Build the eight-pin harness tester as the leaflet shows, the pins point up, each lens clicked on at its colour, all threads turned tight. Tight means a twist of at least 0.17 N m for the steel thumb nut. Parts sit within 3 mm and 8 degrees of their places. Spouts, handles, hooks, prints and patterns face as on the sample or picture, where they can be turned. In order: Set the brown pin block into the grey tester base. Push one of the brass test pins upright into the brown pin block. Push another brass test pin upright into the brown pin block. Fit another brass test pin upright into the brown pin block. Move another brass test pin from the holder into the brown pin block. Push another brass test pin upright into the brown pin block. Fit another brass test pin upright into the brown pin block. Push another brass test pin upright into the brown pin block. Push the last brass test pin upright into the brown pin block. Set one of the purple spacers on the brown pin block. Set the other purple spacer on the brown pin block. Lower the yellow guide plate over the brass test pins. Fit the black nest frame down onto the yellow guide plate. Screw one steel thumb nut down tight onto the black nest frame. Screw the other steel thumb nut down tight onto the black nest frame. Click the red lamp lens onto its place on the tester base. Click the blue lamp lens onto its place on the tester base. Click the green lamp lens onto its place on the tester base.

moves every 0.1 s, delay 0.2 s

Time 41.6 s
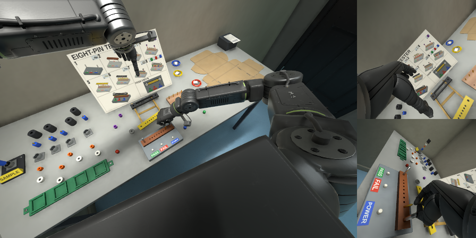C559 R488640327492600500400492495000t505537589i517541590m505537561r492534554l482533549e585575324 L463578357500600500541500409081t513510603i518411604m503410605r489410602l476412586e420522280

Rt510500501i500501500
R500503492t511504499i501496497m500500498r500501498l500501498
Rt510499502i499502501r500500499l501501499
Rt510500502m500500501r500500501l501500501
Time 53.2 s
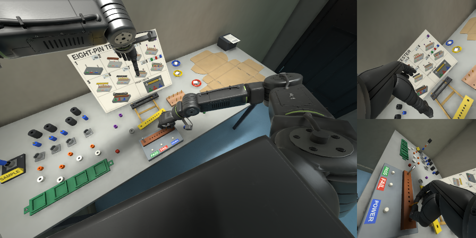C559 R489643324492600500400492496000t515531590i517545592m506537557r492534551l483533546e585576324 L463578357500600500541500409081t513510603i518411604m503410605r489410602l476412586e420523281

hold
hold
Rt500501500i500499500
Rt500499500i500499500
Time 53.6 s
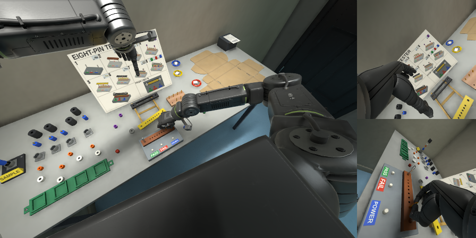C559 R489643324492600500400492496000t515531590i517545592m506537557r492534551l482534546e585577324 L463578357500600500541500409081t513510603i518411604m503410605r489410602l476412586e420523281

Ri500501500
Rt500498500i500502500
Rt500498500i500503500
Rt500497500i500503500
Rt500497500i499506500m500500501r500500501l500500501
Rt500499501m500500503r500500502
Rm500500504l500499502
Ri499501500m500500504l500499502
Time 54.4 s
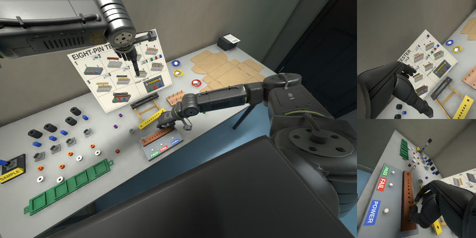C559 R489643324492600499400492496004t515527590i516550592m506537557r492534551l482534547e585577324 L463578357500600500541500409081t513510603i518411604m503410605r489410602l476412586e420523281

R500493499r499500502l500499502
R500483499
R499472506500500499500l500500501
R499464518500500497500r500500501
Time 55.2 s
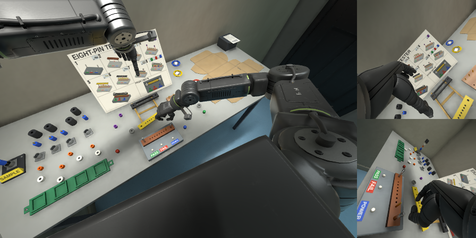C559 R489632332496600500400496496005t515527591i515552592m506536562r492534555l482533550e586571326 L463578357500600500541500409081t513510603i518411604m503410605r489410602l476412586e420523281

R499510517
R500509506501500499500
R500504501
hold
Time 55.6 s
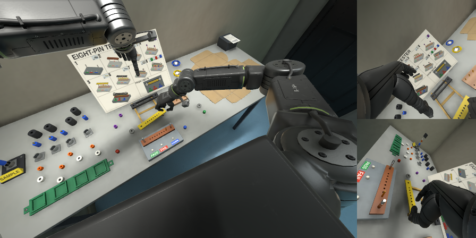C559 R488631342500600499400500496006t515526591i515552592m506536562r492534555l482533550e582569328 L463578357500600500541500409081t513510603i518411604m503410605r489410602l476412586e420522281

hold
hold
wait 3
R500495489e501495501
R500490479
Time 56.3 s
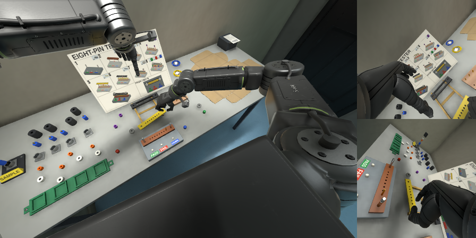C559 R488632342500600500400500496006t515526591i515552592m506536562r492534555l482533550e581569329 L463578357500600500541500409081t513510603i518411604m503410605r489410602l476412586e420522281

R501488466
R501491459
R501501464
R500510475
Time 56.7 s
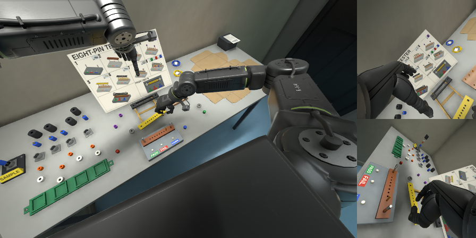C559 R489629335500600500400500496006t515526591i515552592m506536562r492534555l482533550e583568328 L463578357500600500541500409081t513510603i518411604m503410605r489410602l476412586e420522281

R500511487
hold
hold
hold
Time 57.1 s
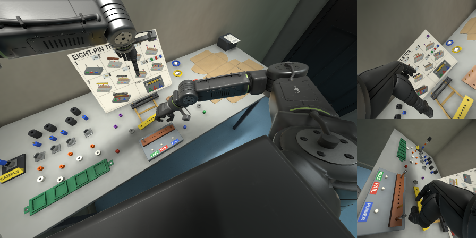C559 R489632328500600500400500496006t515526591i515552592m506536562r492534555l482533550e584570327 L463578357500600500541500409081t513510603i518411604m503410605r489410602l476412586e420523281

hold
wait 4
R503505495500500502500
R507511492500500504500
R511515489500500506500
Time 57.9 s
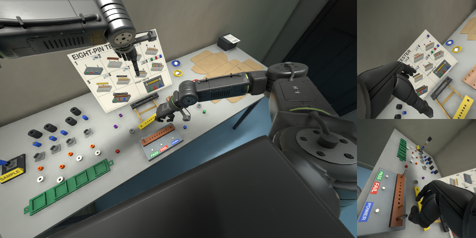C559 R489632327500600500400500496006t515526591i515552592m506536562r492534555l482533550e584570327 L463578357500600500541500409081t513510603i518411604m503410605r489410602l476412586e420523281

R512516489500500506500
R509513492500500505500
R504510495
R500508498
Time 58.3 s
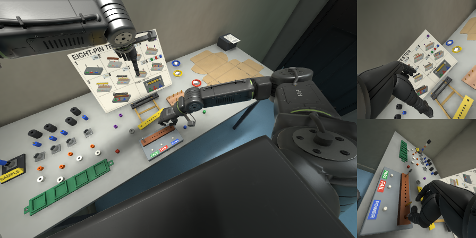C559 R492637325493600500400493496006t515526591i515552592m506536562r492534555l482533550e588572324 L463578357500600500541500409081t513510603i518411604m503410605r489410602l476412586e420523281

R499507499
R498508499
R498508499
R498511499
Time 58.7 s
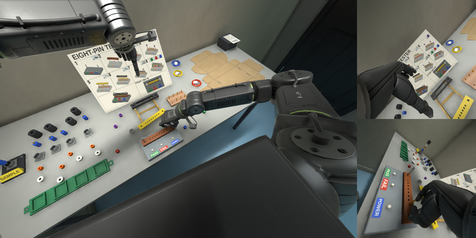C559 R493640324492600500400492496005t515526591i515552591m506536562r492534555l482533550e590573323 L463578357500600500541500409081t513510603i518411604m503410605r489410602l476412586e420523281

R498512499
R498510499i500502502
Ri499503503
Ri499504504
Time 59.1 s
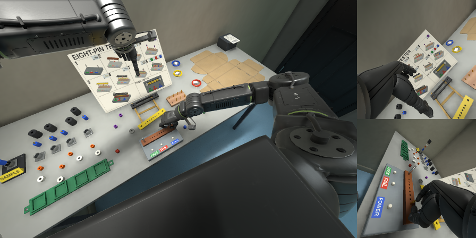C559 R492643324491600500400491496004t515526591i515550589m506536562r492534555l482533550e588575323 L463578357500600500541500409081t513510603i518411604m503410605r489410602l476412586e420523281

Ri499505505
Ri498506506
R500503499i498507506
R501494499i498507507
R500482500i498508507
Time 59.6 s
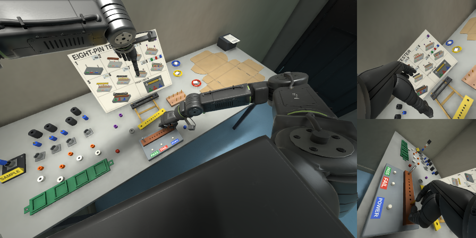C559 R492643325491600500401491496004t515526591i516550588m506536562r492534555l482533550e588575324 L463578357500600500541500409081t513510603i518411604m503410605r489410602l476412586e420523281

R500464503500501498500
R499449507i500501500
R499440512500502499500i501496497e506470506
R499438517500503499500i501495496
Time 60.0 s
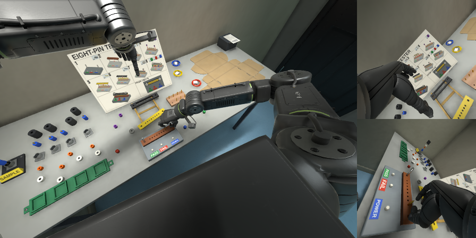C559 R492638325492600499400492496008t515526591i514557596m506536562r492534555l482533550e589573323 L463578357500600500541500409081t513510603i518411604m503410605r489410602l476412586e420523281

R498441525500504498500
R498446533500504498500
R498455543500504498500
R498463550500503498500
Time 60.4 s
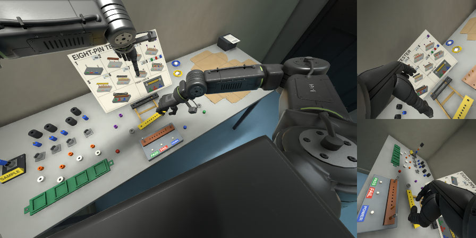C559 R492618331493600500400493500006t515526591i515553592m506536562r492534555l482533550e591563325 L463578357500600500541500409081t513510603i518411604m503410605r489410602l476412586e420523281

R498477556500504498500
R498490560500504499500
R498508560500504499500e477503511
R498522557501504498500
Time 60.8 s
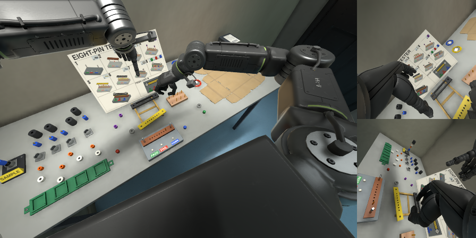C559 R491604347496600500400496504006t515526591i515553592m506536562r492534555l482533550e588558328 L463578357500600500541500409081t513510603i518411604m503410605r489410602l476412586e420523281

R498536551501504498500
R498546543501505498500
R499554534501504498500
R499559526501504498500
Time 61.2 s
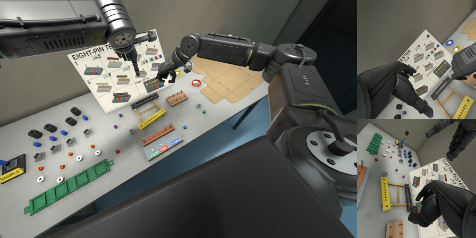C559 R491609367497600499400498509006t515526591i515553592m506536562r492534555l482533550e579560331 L463578357500600500541500409081t513510603i518411604m503410605r489410602l476412586e420523281

R500562518502503498500
R500561511502503499500e477528498
R500552506e480523497
R500540502501502499500
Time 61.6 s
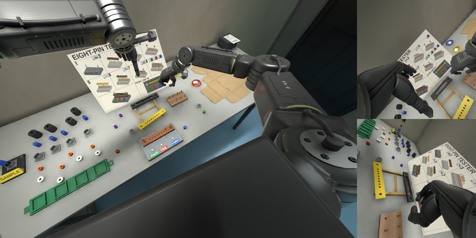C559 R490628378499600499401499513006t515526591i515553592m506536562r492534555l482533550e571569332 L463578357500600500541500409081t513510603i518411604m503410605r489410602l476412586e420523281

R500524499
R500511498
hold
hold
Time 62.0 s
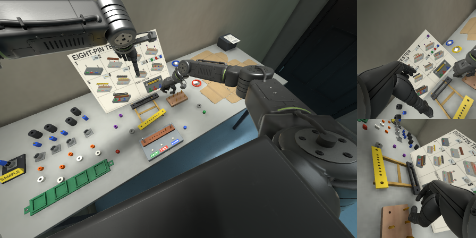C559 R490643380500600499401500515006t515526591i515553592m506536562r492534555l482533550e565576331 L463579357500600500541500409081t513510603i518411604m503410605r489410602l476412586e420523281

hold
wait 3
R499505499
R499511499
R499516498
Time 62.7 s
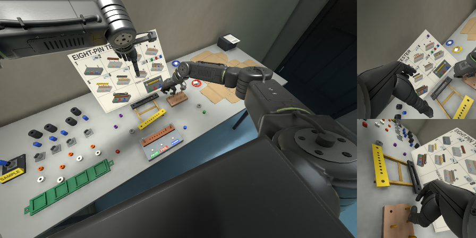C559 R490644380500600500401500515006t515526591i515553592m506536562r492534555l482533550e565576331 L463579357500600500541500409081t513510603i518411604m503410605r489410602l476412586e420523281

R500517498
R500515498
R500511498
R500507498
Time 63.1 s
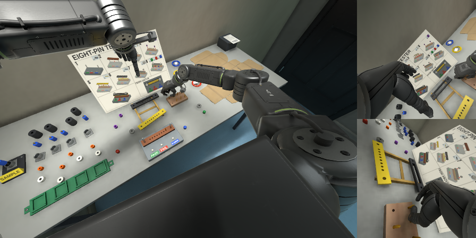C559 R490649380500600500401500515006t515526591i515553592m506536562r492534555l482533550e563579330 L463579357500600500541500409081t513510603i518411604m503410605r489410602l476412586e420523281

hold
R499501499
hold
hold
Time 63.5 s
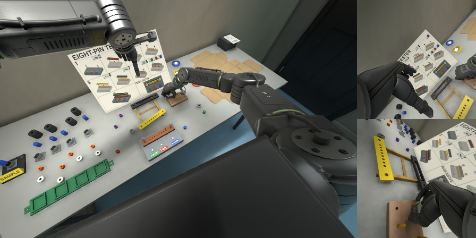C559 R490652380500600500401500515006t515526591i515553592m506536562r492534555l482533550e562581330 L463579357500600500541500409081t513510603i518411604m503410605r489410602l476412586e420523281

hold
Rt500501500i501497500
Rt500503500i501495500
hold
Rt499503500i500495500
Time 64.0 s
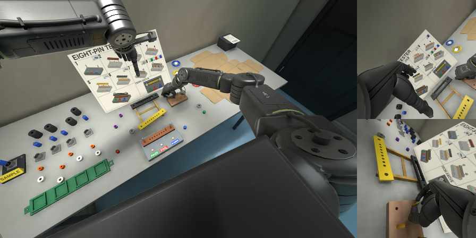C559 R490653380500600500401500515005t515526591i515551592m506536562r492534555l482533550e562581330 L463579357500600500541500409081t513510603i518411604m503410605r489410602l476412586e420523281

Rt499503500i500495500
Rt500503500i501495500
Rt500504499
Rt500501499i500499499
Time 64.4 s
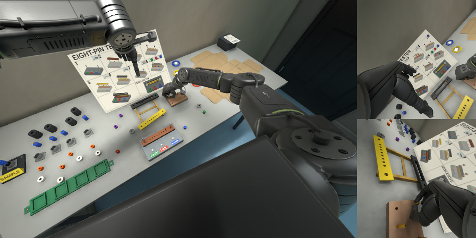C559 R490653380500600500401500515000t514530591i516545592m506536562r492534555l482533550e562581330 L463579357500600500541500409081t513510603i518411604m503410605r489410602l476412586e420523281

Rt501503497i500497497m500500499r500500499l500500499
Rt501504497i500495496m500500497r500500498l501500498
R500497498
R500488497t501505498i501495498m500500497r500500498l501500498
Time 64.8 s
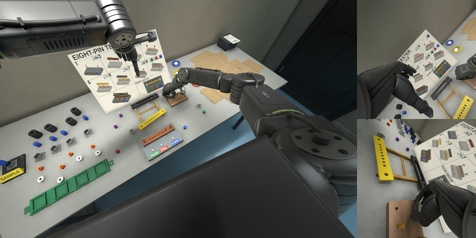C559 R490653380500600500401500515000t514530590i516544591m506536561r492534554l482533549e562581330 L463579357500600500541500409081t513510603i518411604m503410605r489410602l476412586e420523281

R499478493m500500497r500500498l501500498
R494472478501501501500r500500498
R489473461500503501500m500500497r500500498l500500498e524481503
R484477447500505502500e524480502
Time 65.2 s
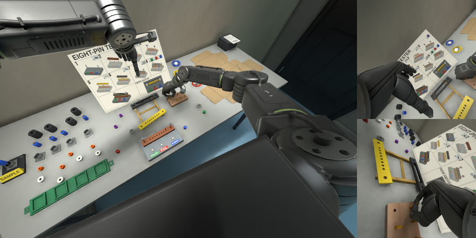C559 R490648379500600500401500515000t515531590i516544592m506537557r492534552l483533547e564579330 L463579357500600500541500409081t513510603i518411604m503410605r489410602l476412586e420523281

R482482439500506502500i501495497m500500497r500500498l500500498e520485500
R481487436500507503500
R480490434500507503500
R481492435500507502500m500501499r500501498l500501499
